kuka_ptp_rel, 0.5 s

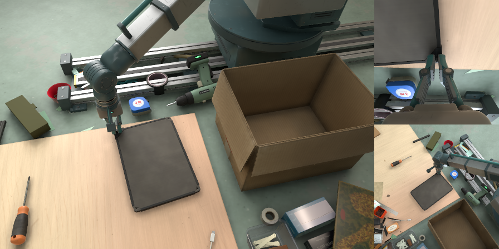R joints -27 65 117 117 0 -65 113, 612 288 40, 0 0 -100, 100 7 0, 6. Torso joints 66. Base. Camera 513 907 785, -14 -61 -78, -98 22 1

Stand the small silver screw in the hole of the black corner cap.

PTP_REL {A1 -0.05, A2 0.01, A3 0.0, A4 0.0, A5 -0.11, A6 -0.03, A7 -0.20}
GRIP(53.9)
